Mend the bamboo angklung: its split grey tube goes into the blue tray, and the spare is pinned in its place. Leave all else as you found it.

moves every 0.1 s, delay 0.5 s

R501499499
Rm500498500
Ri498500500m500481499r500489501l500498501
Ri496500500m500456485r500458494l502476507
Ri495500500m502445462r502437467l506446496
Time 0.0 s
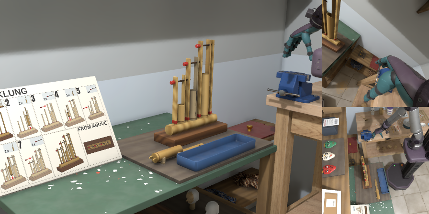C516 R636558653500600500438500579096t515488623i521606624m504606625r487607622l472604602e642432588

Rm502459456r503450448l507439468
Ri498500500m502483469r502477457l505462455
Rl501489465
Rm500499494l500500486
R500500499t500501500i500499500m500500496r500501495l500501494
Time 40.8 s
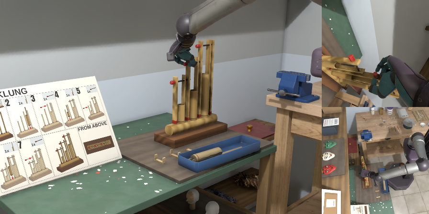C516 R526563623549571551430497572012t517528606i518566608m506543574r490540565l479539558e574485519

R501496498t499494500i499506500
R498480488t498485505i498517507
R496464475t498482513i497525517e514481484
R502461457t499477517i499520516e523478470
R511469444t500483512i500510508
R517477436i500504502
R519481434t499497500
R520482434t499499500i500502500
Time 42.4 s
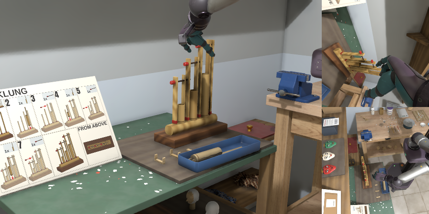C516 R534544582548571551430497571057t515498625i515596626m506543574r490540566l479539560e599471493

hold
hold
hold
hold
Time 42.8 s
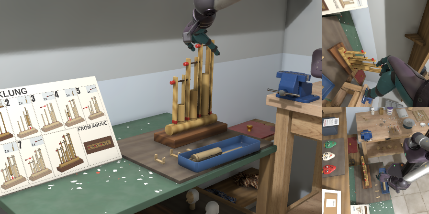C516 R535543577548571551430497571057t515498625i515596626m506543574r490540566l479539560e602470491

hold
hold
hold
hold
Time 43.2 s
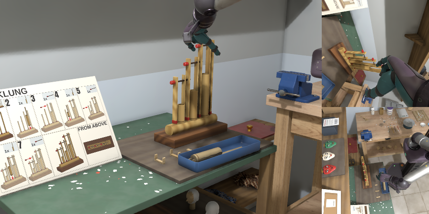C516 R535543577549571551430497571057t515498625i515596626m506543574r490540566l479539560e602470491

hold
hold
hold
hold
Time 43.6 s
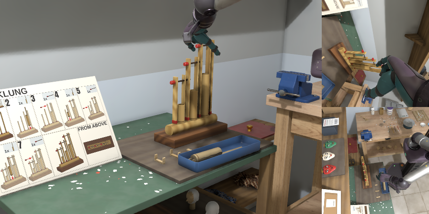C516 R535543577549571551430497571057t515498625i515596626m506543574r490540566l479539560e602470491

hold
hold
hold
hold
R501499501
done
